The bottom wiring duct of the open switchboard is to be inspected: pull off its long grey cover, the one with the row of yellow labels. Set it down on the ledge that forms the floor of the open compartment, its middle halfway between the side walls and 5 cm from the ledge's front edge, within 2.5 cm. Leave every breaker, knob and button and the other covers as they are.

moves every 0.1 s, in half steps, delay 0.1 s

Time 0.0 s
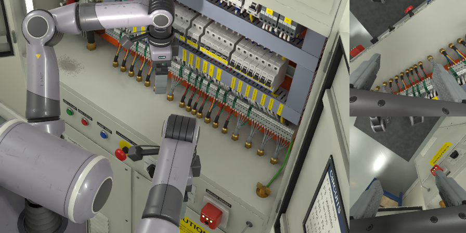C548 R514765430501600501488499599094e497724361 L503769525499600500488500599094e433728523

hold
L500500500502502500500
L502500500508504497497
L504500499516506496500
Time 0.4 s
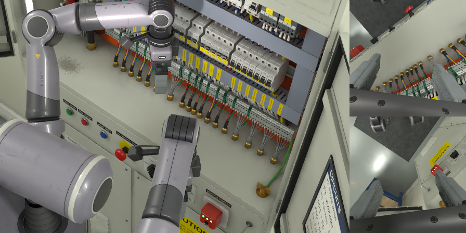C548 R514765430501600501488499599094e497724361 L503769525499600500488499599094e433728523

L504502499523508493496
L504502501529512492500e485498496
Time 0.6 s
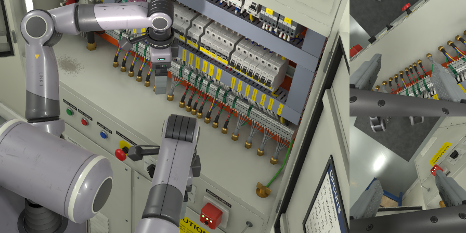C548 R514764430501600501488499599094e497724361 L504769525501600506490494599091e432728522

L504500501533514491500e486502502
L506500501535514489500
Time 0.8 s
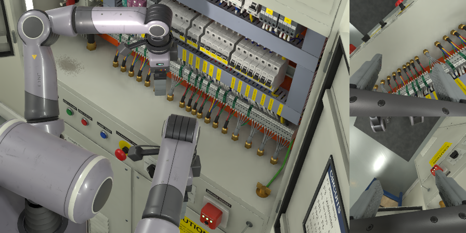C548 R514765430501600501488499599094e497724361 L504769525504599516494484599089e431727521

L506500499533512489496e488502500
L506500499533512491500e493508505
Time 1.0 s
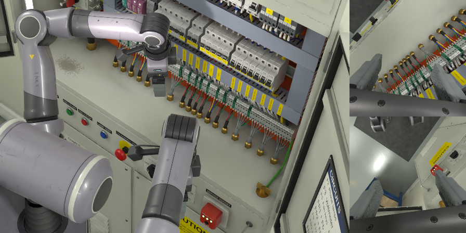C548 R514765430501600501488499599094e497724361 L505769525509596528499472596089e429727521

L508500501533514491500e498514512
L511498505533514491500e497508508
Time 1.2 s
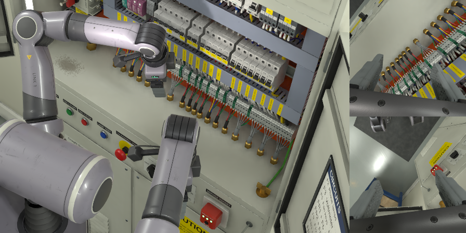C548 R514765430501600501488499599094e497724361 L505769525514591539502461592085e428728522

L513498506533514489495e496500501
L515498506533514489500e495494493
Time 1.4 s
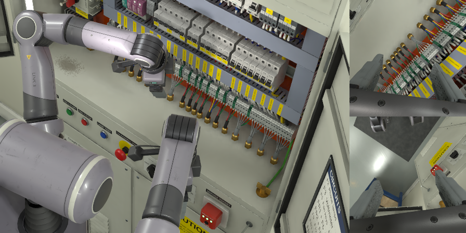C548 R514764430501600501488499599094e497724361 L506769525519585549505450586085e428729523

L515498508533514491500e498500498
L516496510535512491500e502502502
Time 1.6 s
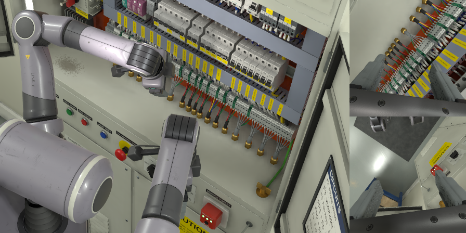C548 R514765430501600501488499599094e497724361 L508769526525578558507439579080e427728522

L516496510535512491496e505506507
L515496508533514489500e505506507
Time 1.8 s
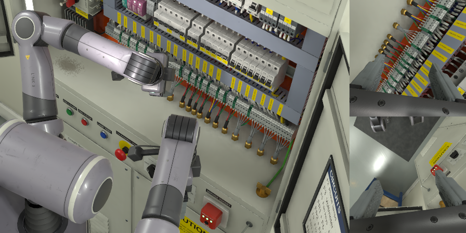C548 R514765430501600501488499599094e497724361 L510768527531569566508429570080e428729522

L515496508533514489500e503502504
L515496508533514491500e504498497
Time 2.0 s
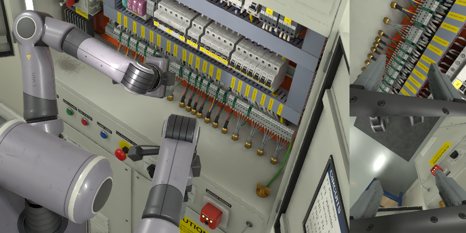C548 R514764430501600501488499599094e497724361 L511768528536559572509421561076e428729523

L517496508533512491495e508504503
L519496509533512491500e511508509
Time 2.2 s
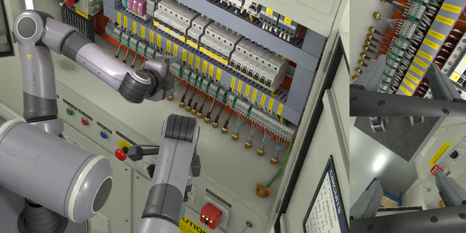C548 R514765430501600501488499599094e497724361 L513767529542549577509414550076e428729523

L519496509533514489500e511506507
L517494508535514489500
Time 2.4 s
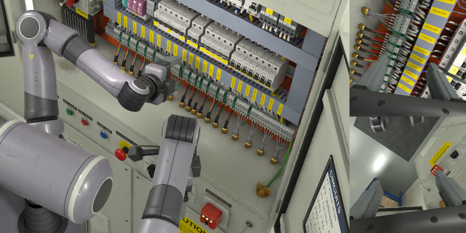C548 R514765430501600501488499599094e497724361 L515767530547538580508408539071e430730524

L517494508535514491496
L517494508533512491500
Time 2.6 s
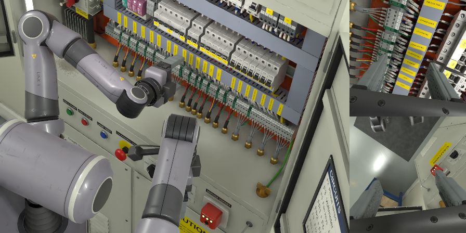C548 R514764430501600501488499599094e497724361 L517766530553526581506404527071e431730524

L517494506531512492500
L514496502525512492500
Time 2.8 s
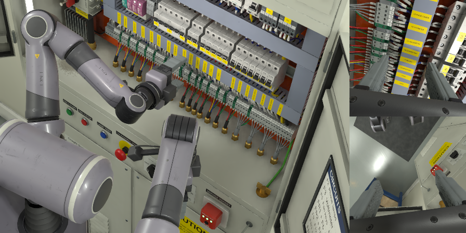C548 R514765430501600501488499599094e497724361 L519766531557514581504401514067e432730524

L510496501518508496500e510512513
L504498501510504497500
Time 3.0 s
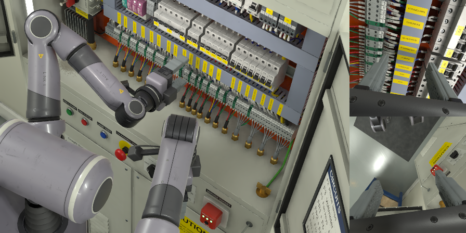C548 R514765430501600501488499599094e497724361 L520765532561504579501400504067e434730524

hold
hold
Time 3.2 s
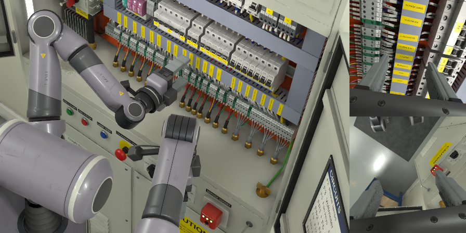C548 R514764430501600501488499599094e497724361 L521765532562501578500400500067e434731526

L500500502
L505502509
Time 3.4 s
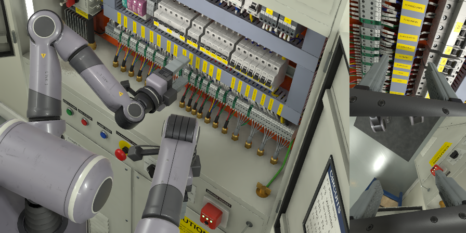C548 R514765430501600501488499599094e497724361 L521765532563500578500400500067e434731526

L511504521
L517508534
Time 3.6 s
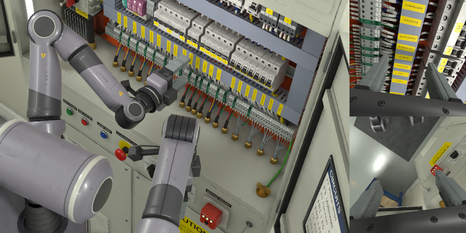C548 R514765430501600501488499599094e497724361 L521765532563500578500400500067e434732526

L522506541500498500500
L524504539
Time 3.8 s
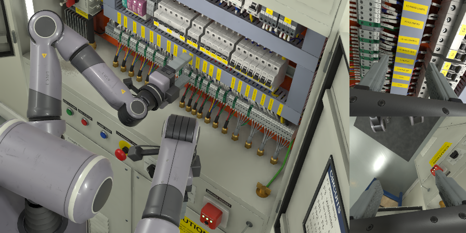C548 R514765430501600501488499599094e497724361 L523766536562500578500400500067e434733527

L522504531
L515502522
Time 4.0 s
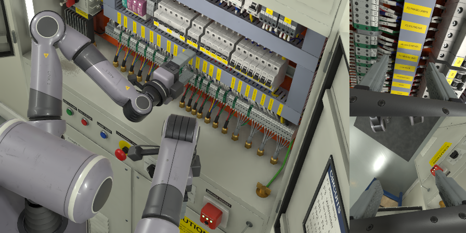C548 R514765430501600501488499599094e497724361 L526766540562500579500400500067e435734528

L510500513500500500460
L507498507500500500460
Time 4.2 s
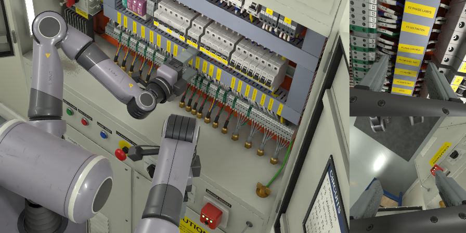C548 R514765430501600501488499599094e497724361 L527767543562500579500400500067e436735529

L505498503500500500460
L502500502
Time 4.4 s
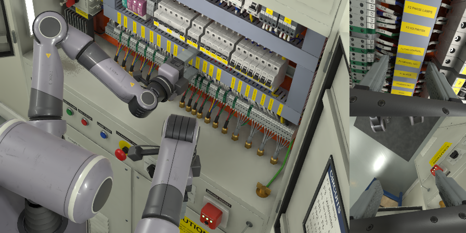C548 R514765430501600501488499599094e497724361 L528767543562500579500400500067e436735529

hold
L502496502502500498460
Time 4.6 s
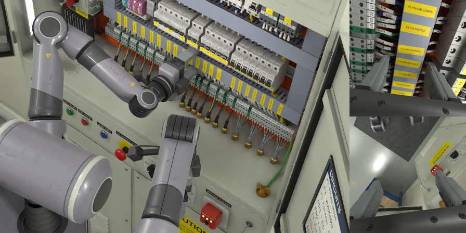C548 R514764430501600501488499599094e497724361 L528767543562501579501400501050e436735529

L502500502502502500490
L502500502502502500490
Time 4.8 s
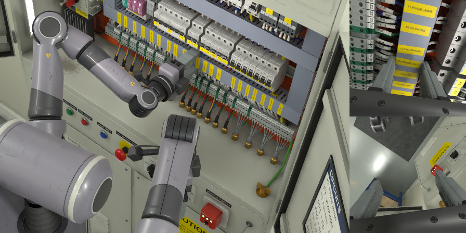C548 R514764430501600501488499599094e497724361 L528767543562501579500400500043e436735529

L502500502500500500490
hold
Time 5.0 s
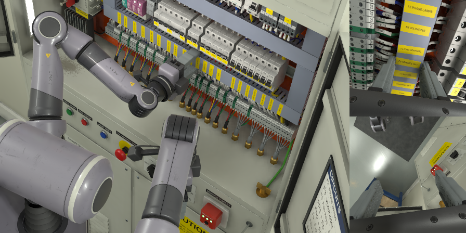C548 R514764430501600501488499599094e497724361 L528767543562500579500400500043e436735529

hold
hold
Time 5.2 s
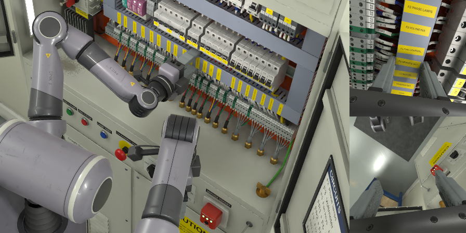C548 R514764430501600501488499599094e497724361 L528767543562501579500400501043e436735529

L500500500
L498500498
L495500495
L490498487
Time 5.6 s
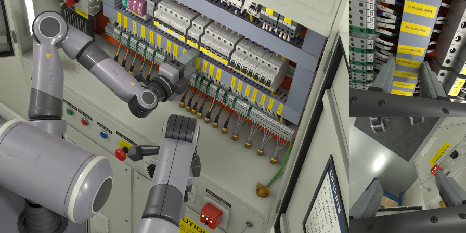C548 R514765430501600501488499599094e497724361 L528767543562501579500400500043e436735529

L485498482
L480498474
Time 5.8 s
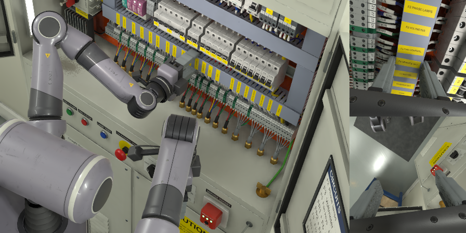C548 R514765430501600501488499599094e497724361 L527767542562501579500400500043e436735529

L476500469
L475500467
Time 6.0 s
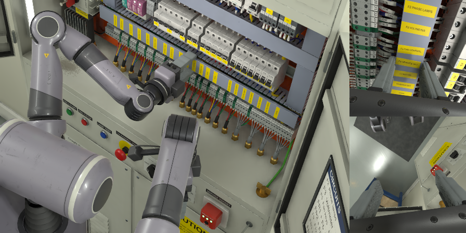C548 R514765430501600501488499599094e497724361 L525767540562501579500400500043e435734529

L480500474e497490490
L488500484e499490492
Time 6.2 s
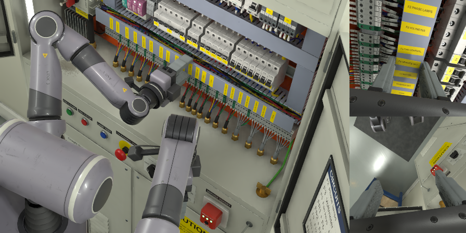C548 R514765430501600501488499599094e497724361 L522767536562500579500400500043e434734528

L495500493
L497500496
